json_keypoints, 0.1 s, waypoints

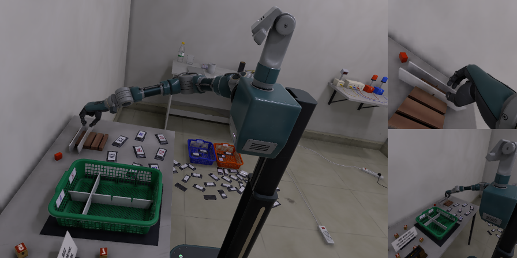R 693 -289 88, 27 0 -96, 96 1 27, 14, tips 15 32 124, 24 61 126, 6 62 125, -10 41 66, -22 39 60. Base. Camera 371 823 784, -13 -86 -49, -98 4 21
{"arm": {"points": [661.1, -288.9, 203.7, 676.4, -289.6, 83.5, 709.3, -289.3, 92.5], "thumb": [15.1, 32.5, 124.2], "index": [23.9, 61.4, 125.6], "middle": [6.2, 61.7, 125.3], "ring": [-9.8, 40.5, 66.0], "little": [-21.5, 39.3, 59.6]}, "base": [0.0, 0.0, 0.000]}

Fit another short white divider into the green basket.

{"arm": {"points": [660.9, -287.8, 191.6, 676.8, -288.6, 71.5, 709.4, -288.3, 80.6], "thumb": [15.1, 31.9, 124.2], "index": [23.9, 60.8, 125.6], "ring": [-9.8, 40.6, 66.1], "little": [-21.0, 39.4, 58.7]}, "base": [-0.7, 0.2, 0.000]}
